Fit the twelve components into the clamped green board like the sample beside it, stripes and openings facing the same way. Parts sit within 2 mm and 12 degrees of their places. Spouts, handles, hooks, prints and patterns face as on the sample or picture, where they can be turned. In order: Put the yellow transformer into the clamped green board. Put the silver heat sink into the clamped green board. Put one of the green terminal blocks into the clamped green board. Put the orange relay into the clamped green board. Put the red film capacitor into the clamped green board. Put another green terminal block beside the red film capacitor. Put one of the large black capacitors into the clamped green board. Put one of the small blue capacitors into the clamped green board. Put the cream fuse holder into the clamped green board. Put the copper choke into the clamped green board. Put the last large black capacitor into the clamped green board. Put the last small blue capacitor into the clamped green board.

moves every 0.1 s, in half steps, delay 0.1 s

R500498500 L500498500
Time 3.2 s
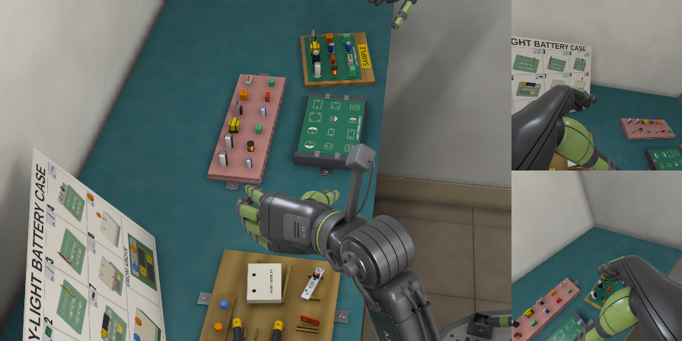C545 R553696563427563474469503595096t515488623i521606624m504606625r487607622l472604602e647711585 L503679423506555584600500493096t515512623i521394624m504394625r487393622l472396602e553717347

R500494500 L500494500
R502486500e500488500 L502486500e500488500
R502474500e504474501 L502474500e502476499
R502462500e504460499 L502462499e502464499
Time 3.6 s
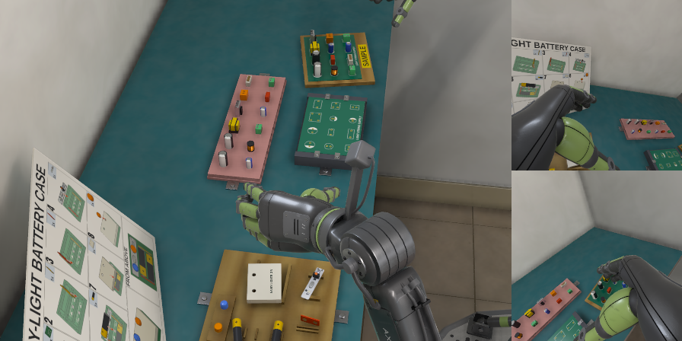C545 R553694563427563474469503595096t515488623i521606624m504606625r487607622l472604602e646710585 L503677423506555584600500493096t515512623i521394624m504394625r487393622l472396602e553716348

R500454498e500456500 L500454498e500456500
R500446498e494454500 L500446500e497450503
R500444500e492454500 L500444500e495448503
R502450500e496456501 L502450500e498454501
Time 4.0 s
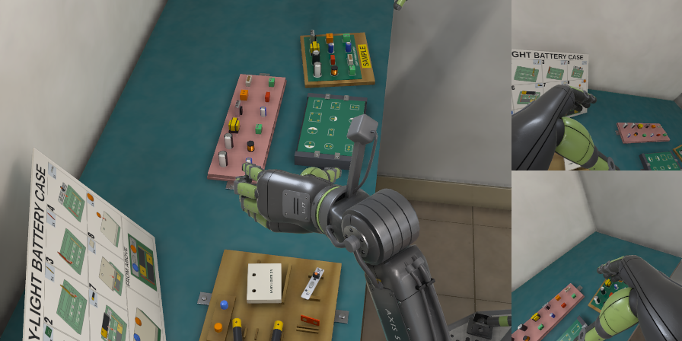C545 R553683562427563474469503595096t515488623i521606624m504606625r487607622l472604602e646701585 L503667423506555584600500493096t515512623i521394624m504394625r487393622l472396602e552706348

R502460500e500462500 L502460500e500462500
R502460500e500462500 L502460500e500462502
R500456500e500458500 L502456500e500458500
R500458500e502458500 L502458500e502460499
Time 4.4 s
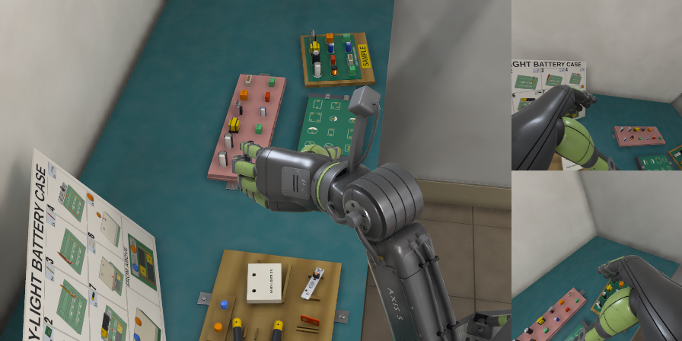C545 R553674563427563474469503595096t515488623i521606624m504606625r487607622l472604602e645692585 L503658423506555584600500493096t515512623i521394624m504394625r487393622l472396602e552697348

R502456500e502458500 L500456498e500456500
R502456499e500458500 L502456500e500458500
R502458499e500458500 L502458500e500460500
R500458498e500460500 L502458500e500460500
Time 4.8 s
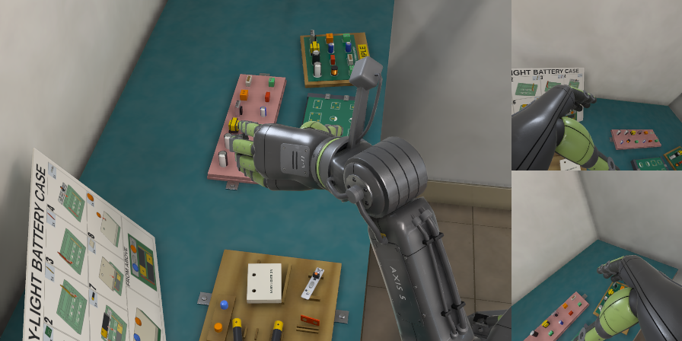C545 R553665563427563474469503595096t515488623i521606624m504606625r487607622l472604602e645683585 L503649423506555583600500493096t515512623i521394624m504394625r487393622l472396602e552688348

R502456500e500458500 L502456499e500458500
R502460500e502460500 L502458499e502462499
R502460499e504460499 L502460499e502460499
R502464499e510456500 L502464500e505462495
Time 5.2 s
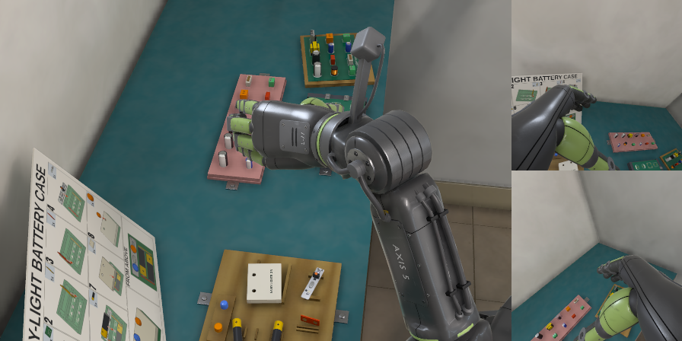C545 R553657563427563474469503595096t515488623i521606624m504606625r487607622l472604602e646674585 L503640423506555584600500493096t515512623i521394624m504394625r487393622l472396602e552679348

R502474500e510466500 L502474499e508470494
Re506482500 L502488499
R502496499
hold
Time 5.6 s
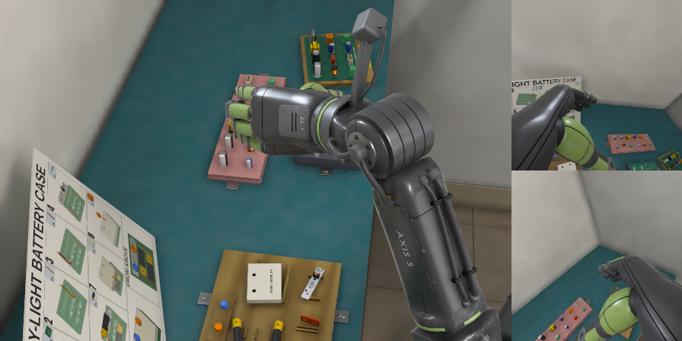C545 R553653563427563474469503595096t515488623i521606624m504606625r487607622l472604602e647667585 L503636423506555583600500493096t515512623i521394624m504394625r487393622l472396602e553673347

hold
hold
hold
B504495504
B513484513
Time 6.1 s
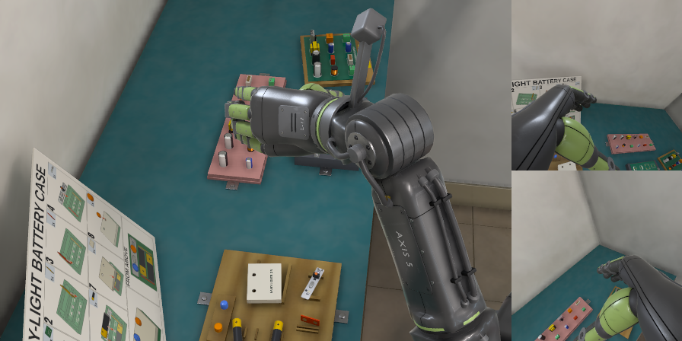C545 R553652563427563474469503595096t515488623i521606624m504606625r487607622l472604602e647667585 L503636423506555584600500493096t515512623i521394624m504394625r487393622l472396602e553673348

B523471523
B530462531
B534458534
B534458534
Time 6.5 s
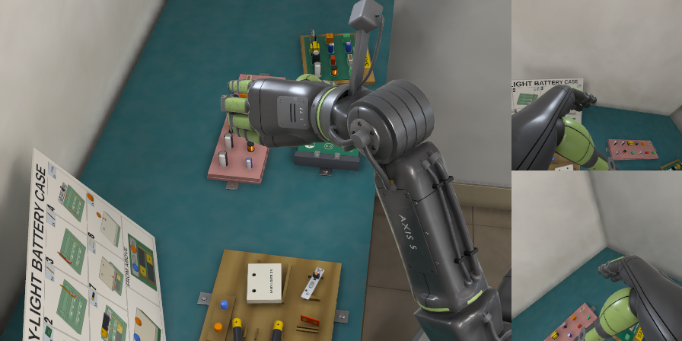C545 R540652572429563469463503593096t515488623i521606624m504606625r487607622l472604602e636667599 L501636429499555584600500501096t515512623i521394624m504394625r487393622l472396602e554673356

B530463530
B521473522
B511487511
hold
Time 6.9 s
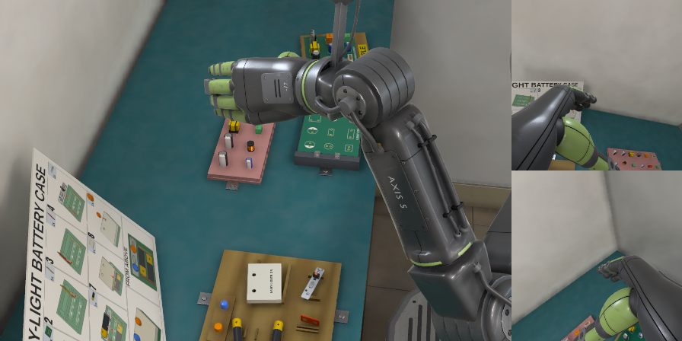C545 R524653582432563463456504590096t515488623i521606624m504606625r487607622l472604602e614667617 L495636437494555583600499508096t515512623i521394624m504394625r487393622l472396602e557673368

hold
hold
hold
hold
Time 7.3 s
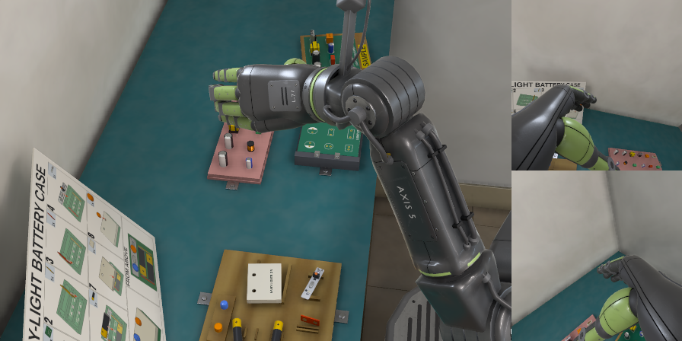C545 R524652579431563464455503589096t515488623i521606624m504606625r487607622l472604602e613667617 L497636434493554584600500509096t515512623i521394624m504394625r487393622l472396602e557673368

hold
hold
hold
L505498497
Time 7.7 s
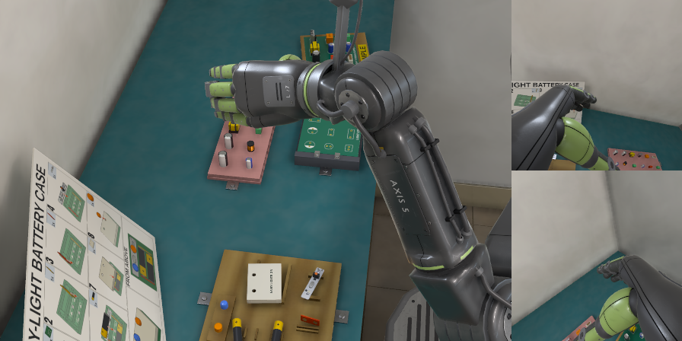C545 R523653581432563463455504589096t515488623i521606624m504606625r487607622l472604602e613667618 L495636436493555583600500509096t515512623i521394624m504394625r487393622l472396602e556673368

R502498499m500498500
Ri498500500m500481499r500489501l500498501
Ri496500500m500456485r500458494l502476507
Ri495500500m502444462r502436467l506446496
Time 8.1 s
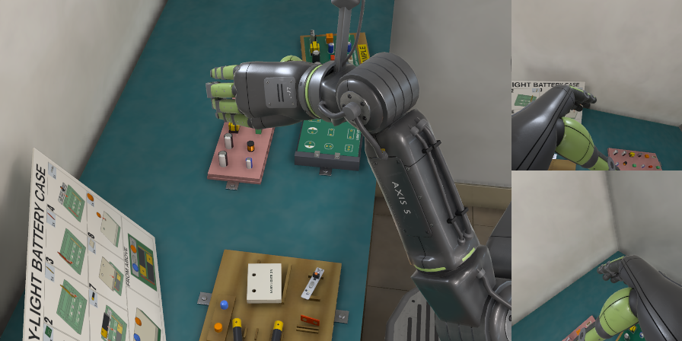C545 R523652581432563463455503589096t515488623i520606624m504595625r487600622l472603603e613667618 L496636435493555583600500509096t515512623i521394624m504394625r487393622l472396602e556673368

Rm502458456r503448447l507438468
Ri498500500m502481468r502475456l504461454
Rl502488462
Rm500499493
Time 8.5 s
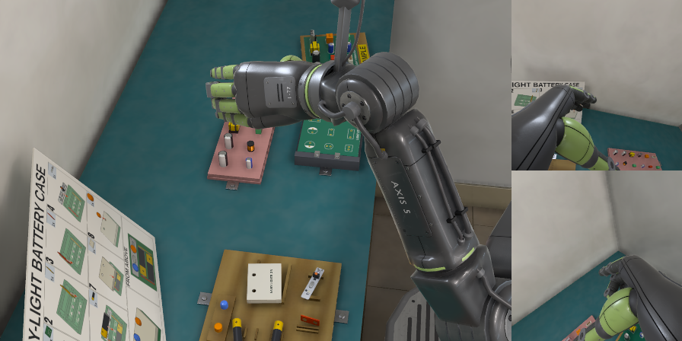C545 R524652581432563463455503589071t515488623i516604624m506544580r490539572l478538570e613667618 L496636435493555583600500509096t515512623i521394624m504394625r487393622l472396602e556673368

Rm500500495r500501495l501501494
R502498499r500500498l500500498
R500502494496498499500r500500498
R494510482490494498500r500500498
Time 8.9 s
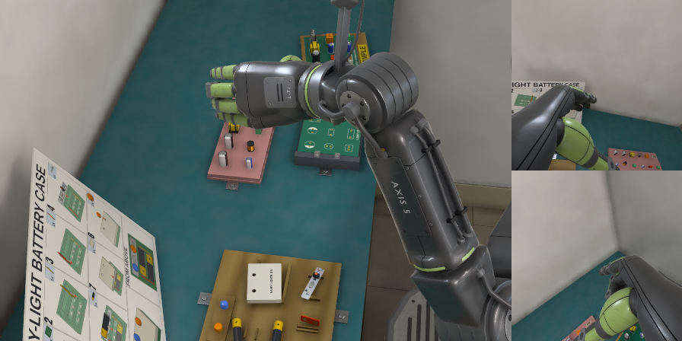C545 R523652581432563463455503589072t515488623i516605624m506544575r490540568l479539560e613667618 L496636435493555583600500509096t515512623i521394624m504394625r487393622l472396602e556673368

R491520471485490494500r500500498e490504498
R487528460480488491500r500501499e492502500
R484534449474486489500r500501499e488504499
R483540436466482487500e481510495
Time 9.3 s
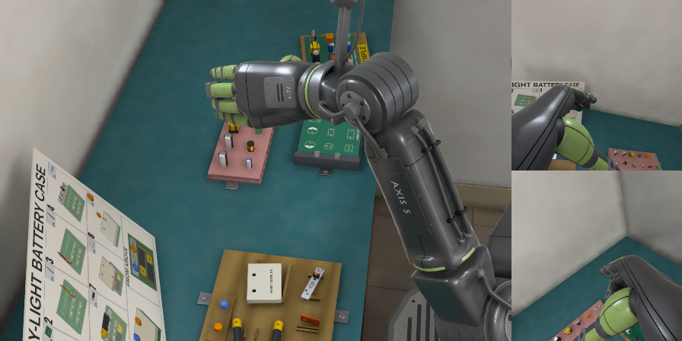C545 R521658573438561450449517584072t515488623i516605624m506544574r490540567l478539560e611668617 L496636435493555583600500509096t515512623i521394624m504394625r487393622l472396602e556673368

R484546424459480484500e477514494
R488550415453482480500e477512494
R492550407447482474500e475514494
R496548400440484469500e469514490
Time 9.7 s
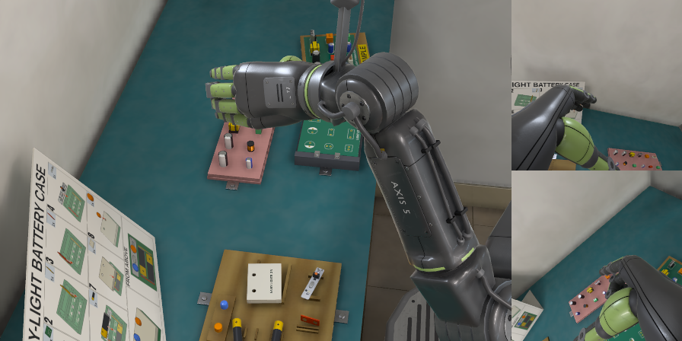C545 R518668555454548425443549566072t515488623i516605624m506544574r490540566l478539560e607670616 L496636435493555583600500509096t515512623i521394624m504394625r487393622l472396602e556673368

R497546394435486463500e466516489
R502542393430490458500e466520487
R503538396426496451500e465520485
R500534399424502442500e459516482
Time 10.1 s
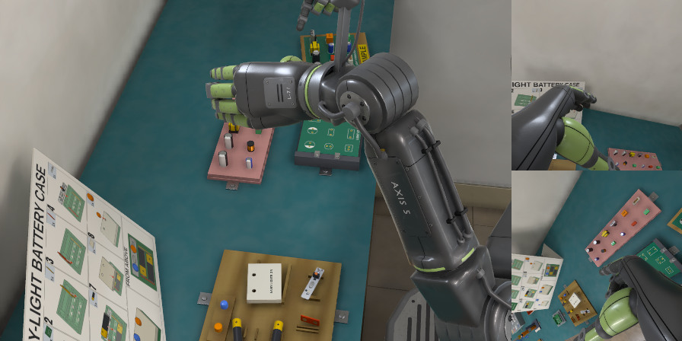C545 R517676531471516405459587527072t515488623i516605624m506544574r490540566l478539560e599674614 L496636435493555583600500509096t515512623i521394624m504394625r487393622l472396602e557673368

R495532406423508436500e458520479
R490532415425514428500e458520477
R483534428429522422500e462518478
R478530441432528417500e466514479
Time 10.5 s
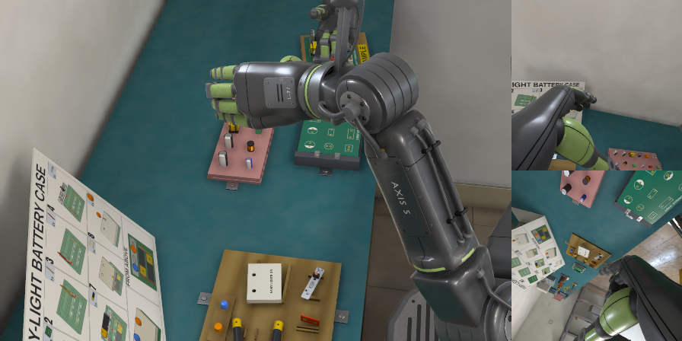C545 R515682512462478410507596474072t515488623i516605624m506544574r490540566l478539560e591678610 L496636435493555583600500509096t515512623i521394624m504394625r487393622l472396602e557673368

R476522457437532414500e471508483
R476510473441534415500e478496488
R474506487443538414500e483488494
R475510500446540412500e488486497
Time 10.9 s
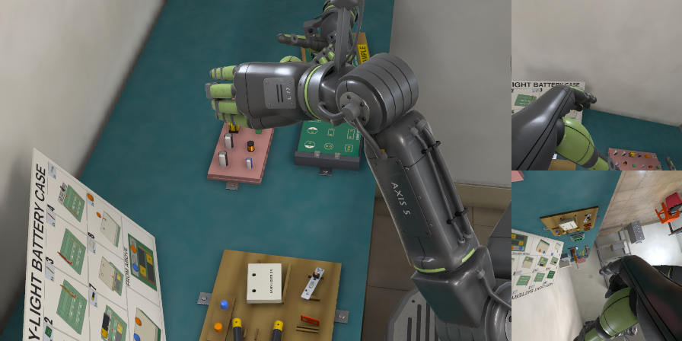C545 R508686504427477436545555429072t515488623i516606624m506544574r490540566l478539560e585679606 L496636435493555583600500509096t515512623i521394624m504394625r487393622l472396602e557673368

R478522507448542411500e490480500
R477534511453546408500e486480497
R477546509456550405500
R481550503459554407500 L502498500
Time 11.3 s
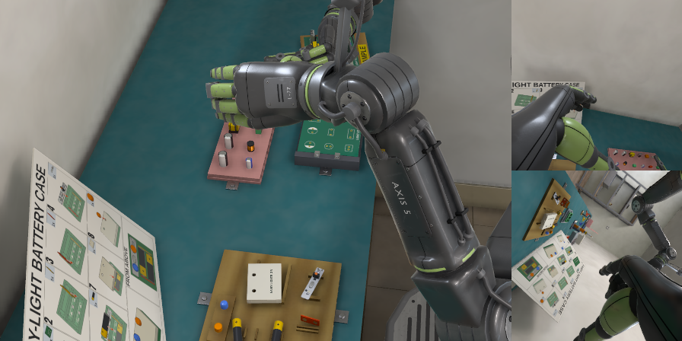C545 R501694506408517466533494406072t515488623i516606624m506544574r490540566l478539560e582675605 L496636435493555583600500509096t515512623i521394624m504394625r487393622l472396602e557673368

R486550499470556414500
R493548496478554424500e450456469
R500544498485554435500e450456463
R507542504492558442500e451452463
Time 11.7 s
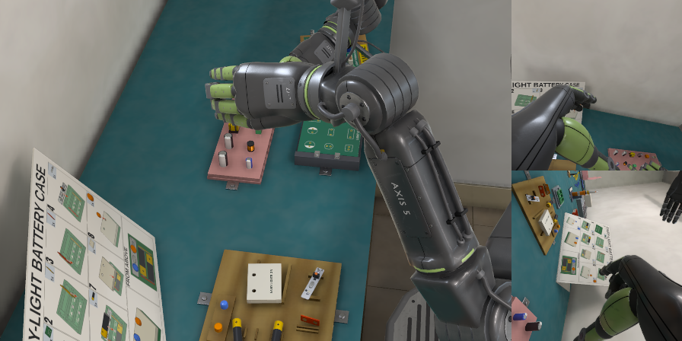C545 R498707506425566492481467407072t515488623i516606624m506544574r490540566l478539560e573669600 L496636435493555583600500509096t515512623i521394624m504394625r487393622l472396602e557673368

R517540515498558448500e452452459
R523538524503560453500e459452457
R527528533507560463500e464448456
R533526543512560470500e469450457
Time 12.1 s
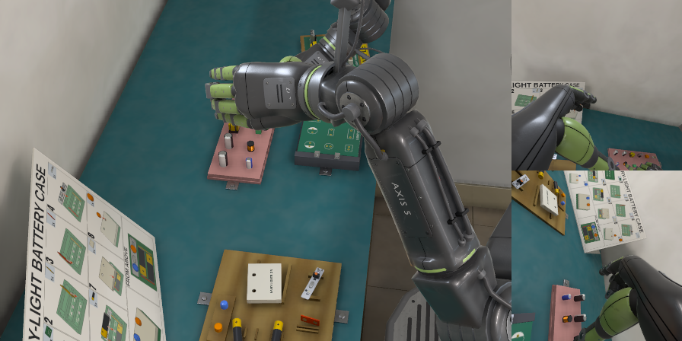C545 R503717510457589517434482427072t515488623i516606624m506544574r490540566l478539560e564659592 L496636435493555583600500509096t515512623i521394624m504394625r487393622l472396602e557673368

R535514550516558475500e474448456
R535506552519556482500e477452459
R534498554521554489500e480456458
R534492556522550493500e483458459
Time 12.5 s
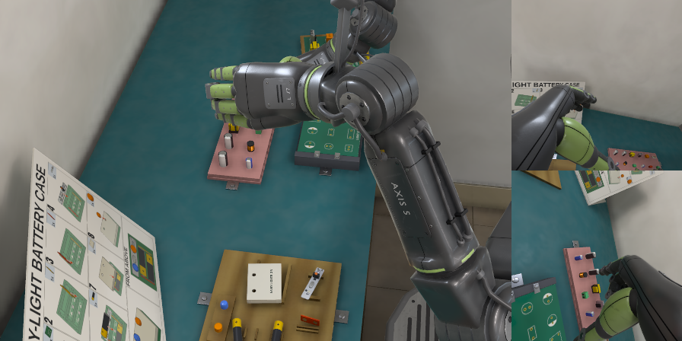C545 R511721522485591539408502460072t515488623i516606624m506544574r490540566l478539560e559648583 L496636435493555583600500509096t515512623i521394624m504394625r487393622l472396602e557673368

R532486553523546498500e487460462
R531480551522542501500e490464465
R528476546522536503500e493470469
R525474541521530505500e495474472
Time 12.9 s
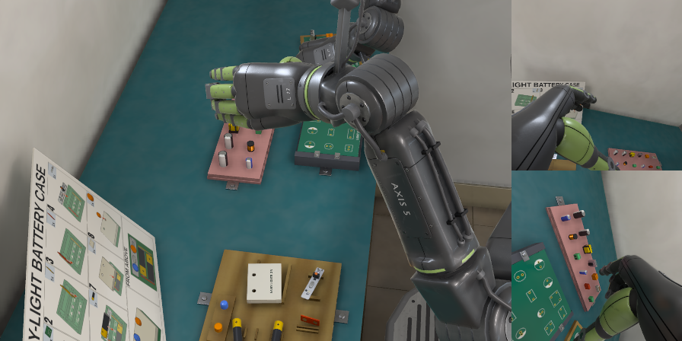C545 R518717533502583556400506494072t515488623i516606624m506544574r490540566l478539560e556640576 L496636435493555583600500509096t515512623i521394624m504394625r487393622l472396602e557673368

R522476534519526505500e495476472
R519478530516522504500e497480479
R515480524513518505500e498486485
R512484517509512504500e498492485
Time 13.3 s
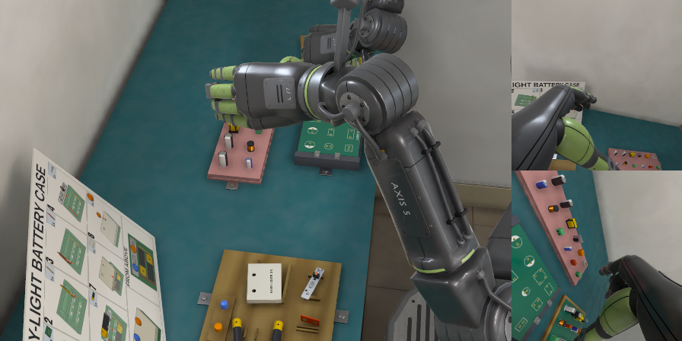C545 R523713541510576565401503513072t515488623i516606624m506544574r490540566l478539560e556634571 L496636435493555583600500509096t515512623i521394624m504394625r487393622l472396602e557673368

R508488510505508503500
R505494505504504501500
hold
hold
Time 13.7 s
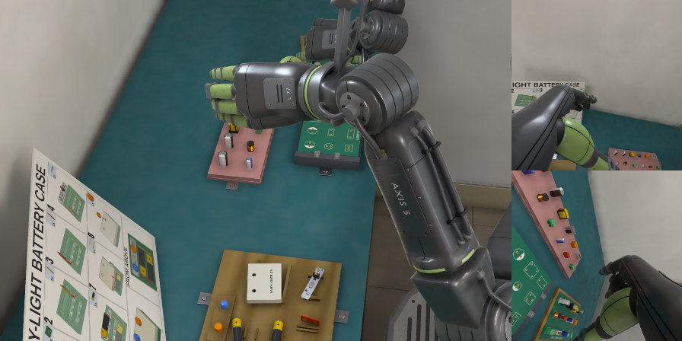C545 R524711543513573567402500518072t515488623i516606624m506544574r490540566l478539560e555633569 L496636435493555583600500509096t515512623i521394624m504394625r487393622l472396602e557673368

hold
hold
hold
R503496503
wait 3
R502494500t500511501i500489501
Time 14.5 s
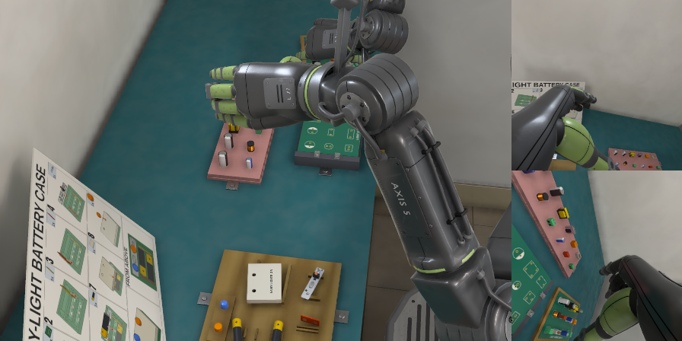C545 R524711543513573567402500518072t515488623i516606624m506544574r490540566l478539560e555633569 L496636435493555583600500509096t515512623i521394624m504394625r487393622l472396602e557673368

R496490501
R482490498t500513501i500486501
R467494494t500512500i500487500
R449506489t500513500i499486500
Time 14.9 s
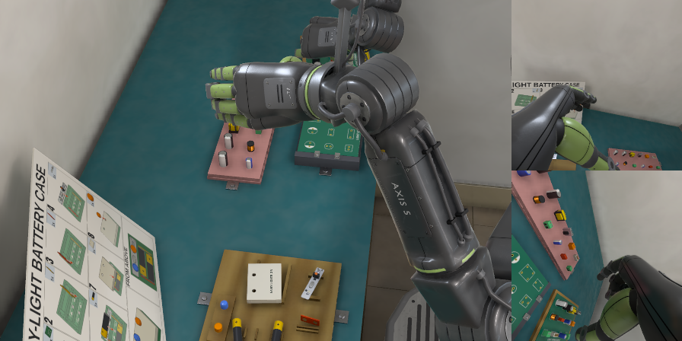C545 R521709542513573567402500518052t515500624i516592625m506544574r490540566l478539560e556632569 L496636435493555583600500509096t515512623i521394624m504394625r487393622l472396602e557673368

R437520487t500512500i500488500
R426534484t500511500i500495500
R419542484498500501500t500504500i500496500e472560472
R416548483t500502500e473578477
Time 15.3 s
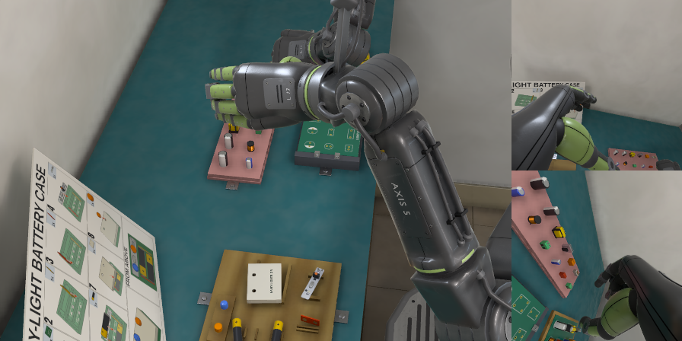C545 R506714539513573567402501519031t515515624i515579625m506544574r490540566l478539560e551638563 L496636435493555583600500509096t515512623i521394624m504394625r487393622l472396602e557673368

R416552483t500498500i500499500e475584469
R418552482t500504500i500495500m500500499r500500499l501500499e480574458
R422550483499498504500t500502500i500499500m501500500r501500500l501500500e484576457
R432546485t500504500i500496500r500500499
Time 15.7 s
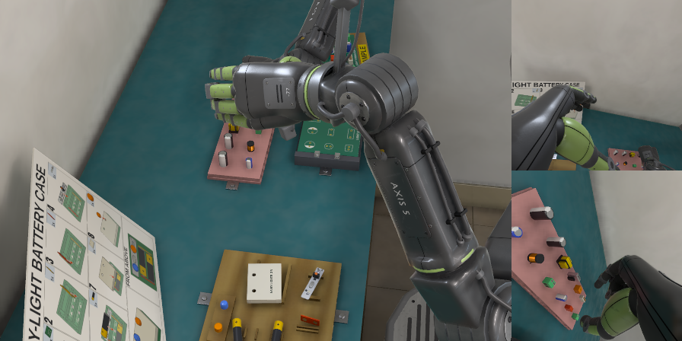C545 R488726535514573566402501519028t515516624i515575625m506544574r490540566l479539559e546654556 L495636435493555583600500509096t515512623i521394624m504394625r487393622l472396602e557673368

R445544488t500501500i500501500m500500501r500500501
R459538492i500501500e498548460
R474532496t500499500e502548476
R490522500e502540490
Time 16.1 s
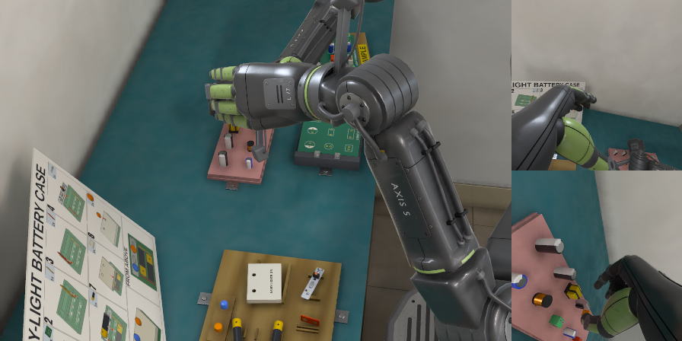C545 R476735532513574566402500519026t515518624i515575625m506544574r490540566l479539560e544666547 L496636435493555583600500509096t515512623i521394624m504394625r487393622l472396602e557673368

R500512500e503524497
hold
R501498502
hold
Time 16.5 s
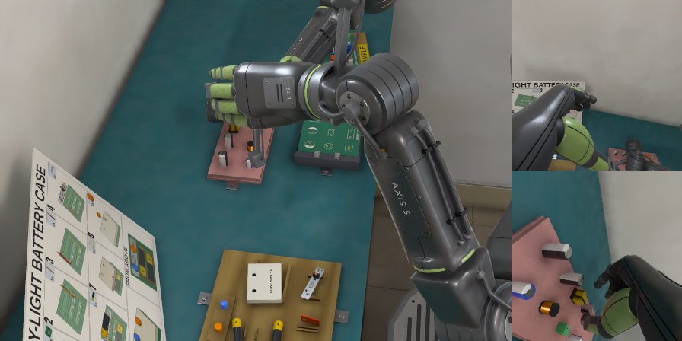C545 R476737532512574566402500519027t515517624i515576625m506544574r490540566l479539560e545672546 L496636435493555583600500509096t515512623i521394624m504394625r487393622l472396602e557673368

hold
R501506504t500506500i500495500
R500512508e504520501
R500520510e506526501
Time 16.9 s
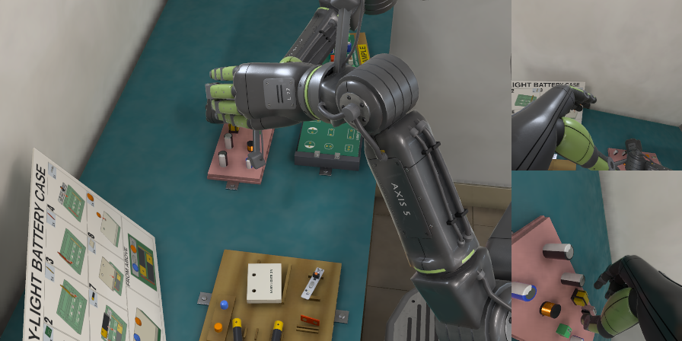C545 R475739533512574566402499518024t515520625i515574625m506544574r490540566l479539560e545672546 L496636435493555583600500509096t515512623i521394624m504394625r487393622l472396602e557673368

R501522511t500505500i500495500e504526499
R503518505t500504500i500495500e505522497
R501510502t500504500e505518497
R502504500t500505500i500495500
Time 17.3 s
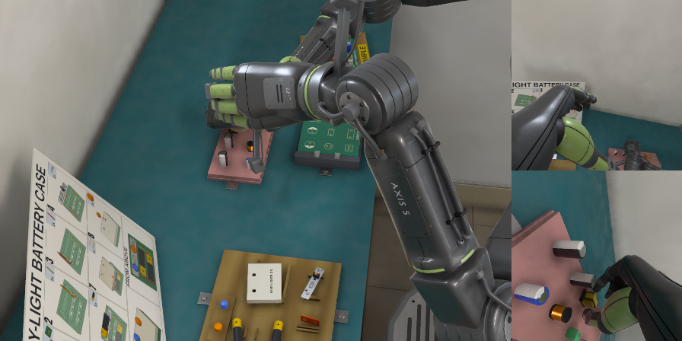C545 R475743534512574566402500519015t515525625i515568625m506544574r490540566l479539560e546677546 L496636435493555583600500509096t515512623i521394624m504394625r487393622l472396602e557673368

Rt500505500i500495500
R502498500t500505500i500495500
Rt500505500i500495500
Rt500502499i500497499
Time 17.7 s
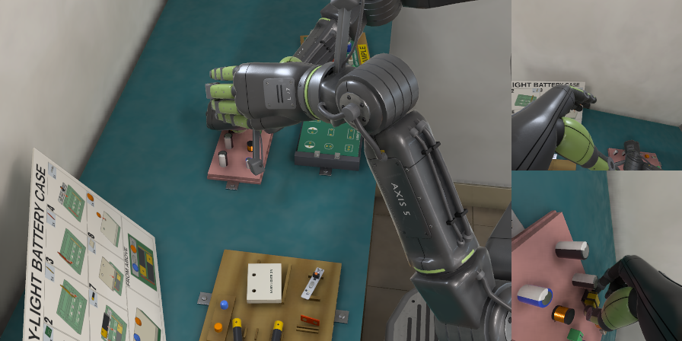C545 R475744534512574566402500519009t515530625i515564626m506544574r490540566l479539560e546679546 L496636435493555583600500509096t515512623i521394624m504394625r487393622l472396602e557673368

Rt501506498i501494498m500500498r500500498l500500499
R502492500t501510497i502490497m500500497r500500497l500500497
R504484501i501491497
R506476501t500511497i501490497m500500497r500500497l501500497e501496511
R512472503m500500497r500500497l501501497
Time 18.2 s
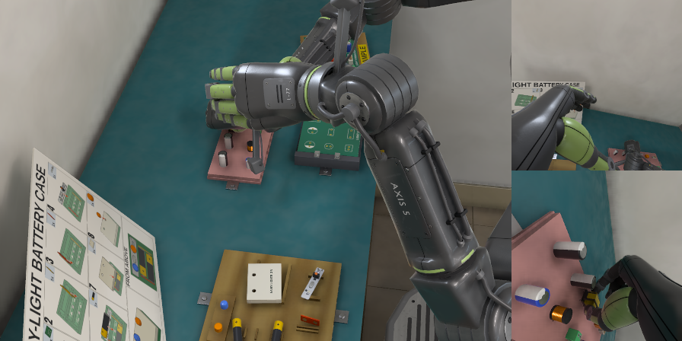C545 R475742534512574566402500518007t515531624i516562625m506544572r490540564l479539557e546678547 L496636435493555583600500509096t515512623i521394624m504394625r487393622l472396602e557673368

R530474505m500500497
R548474508t501510497m500500497r500500497l500500498
R570484509m500500497r500500497l500500498
R584492511
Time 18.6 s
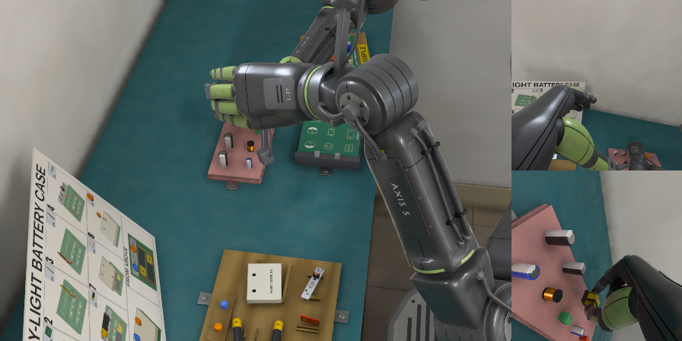C545 R480737534512574566402499518007t515531624i515562625m506544569r490540561l479540555e547676554 L496636435493555583600500509096t515512623i521394624m504394625r487393622l472396602e557673368

R593496509m500500497r500501497l500501498e511484548
R597498510e510482542
R597500510m500500497e513494538
R591502508e513500532
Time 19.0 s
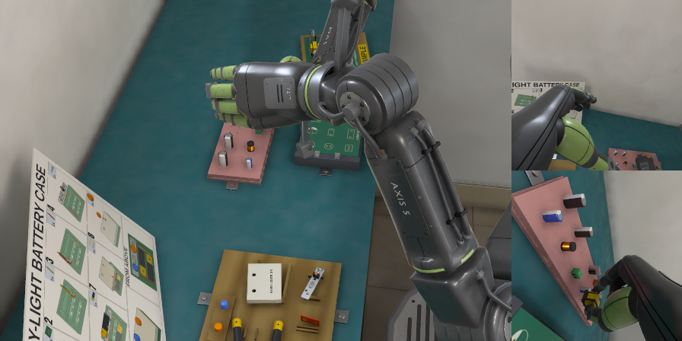C545 R499736536511574566402499518007t515531624i515562625m506544565r490541557l479540552e549673565 L496636435493555583600500509096t515512623i521394624m504394625r487393622l472396602e557673368

R577504507m500501498r499501499l500501499e507496520
R558506506e500488506
R536504505
R518504502498500500500r500502499
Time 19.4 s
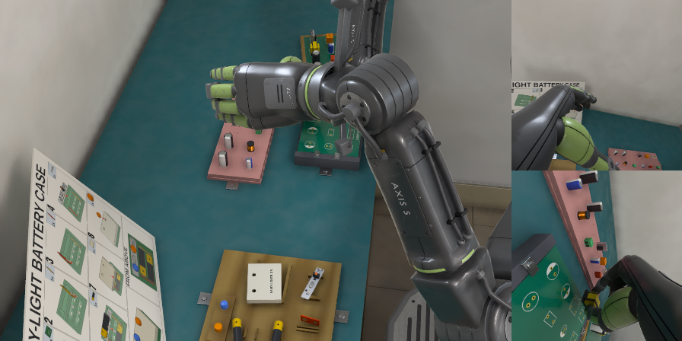C545 R515738538512574566402499518008t515531624i515562625m506545563r490542556l478541551e551672570 L496636435493555583600500509096t515512623i521394624m504394625r487393622l472396602e557673368

hold
R504500501
hold
hold
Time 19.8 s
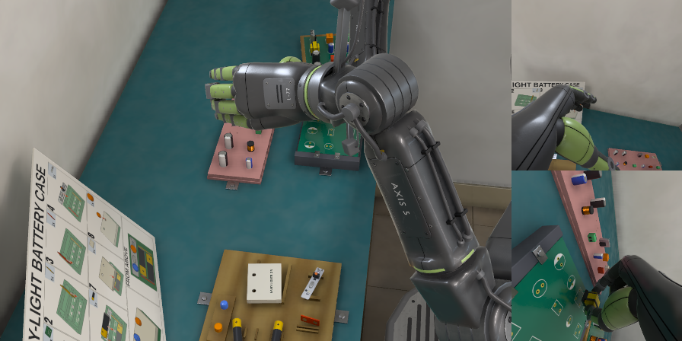C545 R517738538512574566402499518008t515531624i515562625m507545563r490543556l478542551e551672571 L496636435493555583600500509096t515512623i521394624m504394625r487393622l472396602e557673368

hold
R501502502
R501504502501500502500
R501506502
R502506500
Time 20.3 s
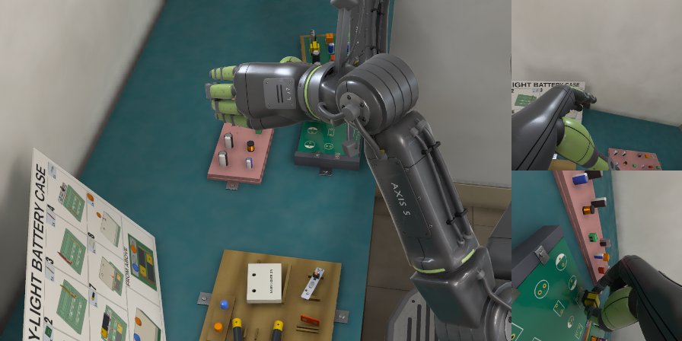C545 R517739538511574566402499518008t515531624i515562625m507545563r490543556l478542551e551672570 L496636435493555583600500509096t515512623i521394624m504394625r487393622l472396602e557673368

R504506501
R503504503
R503506503
R501498502
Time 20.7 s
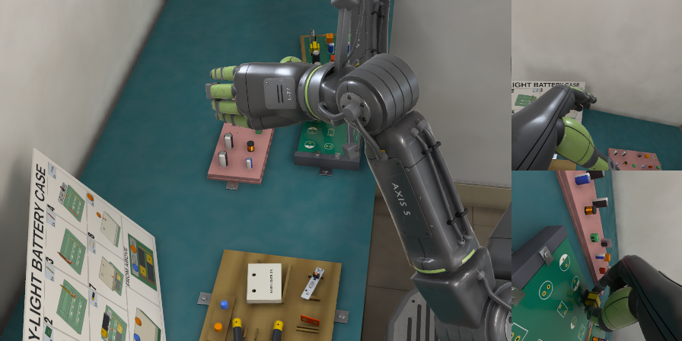C545 R517740538511574566402498518007t514531624i515562625m507545563r490543556l478542551e551673570 L496636435493555583600500509096t515512623i521394624m504394625r487393622l472396602e557673368

hold
hold
hold
hold
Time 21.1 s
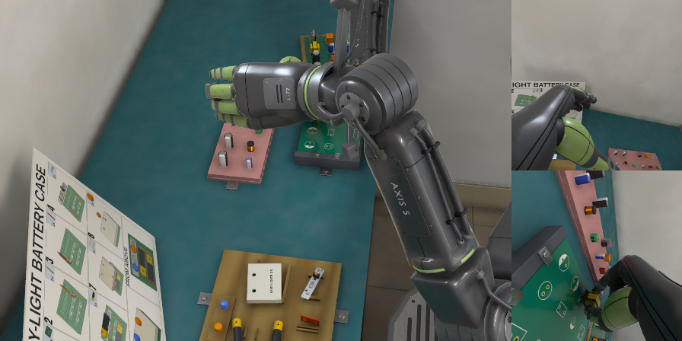C545 R517740538511574566402498518008t515531624i515562625m507545563r490543556l478542551e551673570 L495636435493555583600500509096t515512623i521394624m504394625r487393622l472396602e557673368

hold
R501496502
R502494500
R502494500
hold
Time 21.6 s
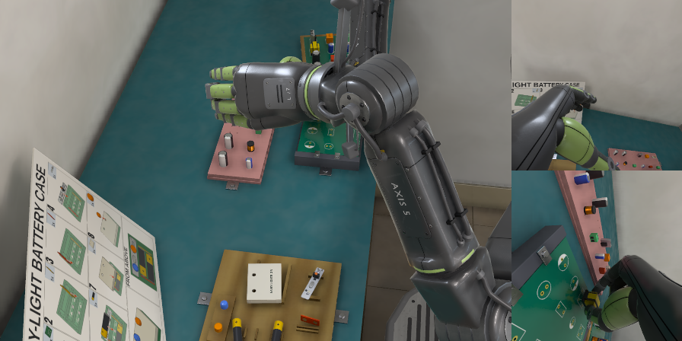C545 R517740538511574566402499518008t515531624i515562625m507545563r490543556l478542551e551673570 L496636435493555583600500509096t515512623i521394624m504394625r487393622l472396602e557673368

R501498502500502500500
R501502502
R504504501
R504504501
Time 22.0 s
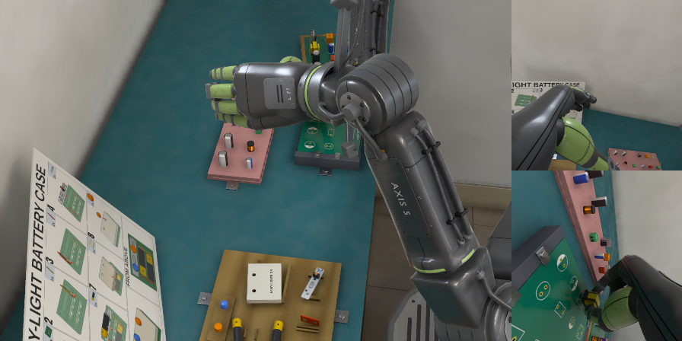C545 R517740538512574566402499519008t515531624i515562625m507545563r490543556l478542551e551673570 L496636435493555583600500509096t515512623i521394624m504394625r487393622l472396602e557673368

R502504500
R501506502
R501504502
hold
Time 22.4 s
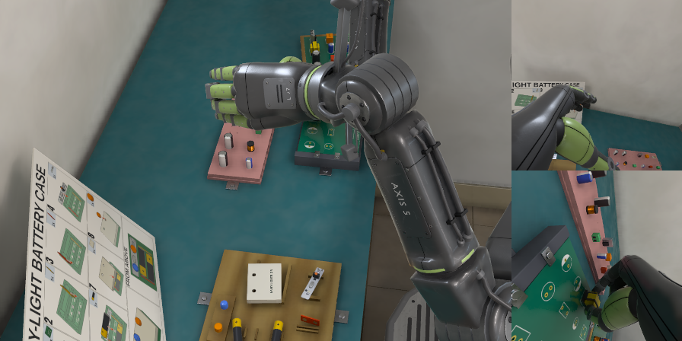C545 R517741538512574566402499519008t515531624i515562625m507545563r490543556l478542551e551674570 L496636435493555583600500509096t515512623i521394624m504394625r487393622l472396602e557673368

hold
R502498500t501505499i501495499
Rt501500500i500499500
R502496500t500498500i500502500
Rt500496500i500504500
R501492502t500491500i500509500m500500502r500499502l500499501
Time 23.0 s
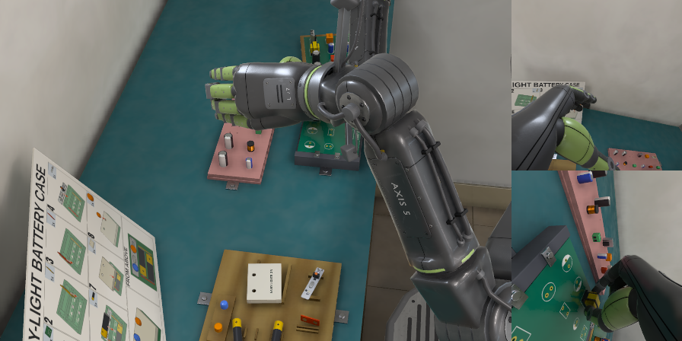C545 R517741538512574566402499519010t515529624i515563626m507545563r490543556l478542551e551674570 L496636435493555583600500509096t515512623i521394624m504394625r487393622l472396602e557673368

R501486502i500509500m500497504r500496503l501497503
R499478504t500495500i500506500m500498507r500499505l501498505e495474497
R493472504m500499507r500499504e492462492
R476470504m500500506r500500507l500500502e493462494
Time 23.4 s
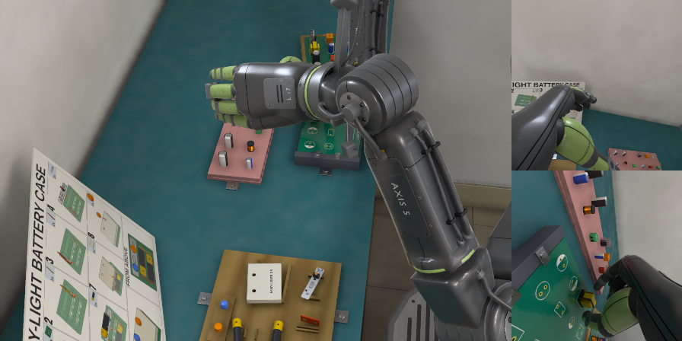C545 R517739538512574566402499519021t515522624i515572625m507543566r490541558l478540553e551671570 L496636435493555583600500509096t515512623i521394624m504394625r487393622l472396602e557673368

R459474508m500501505r500499505l500501503
R441484512
R426492515r500500502l500500503
R418498517
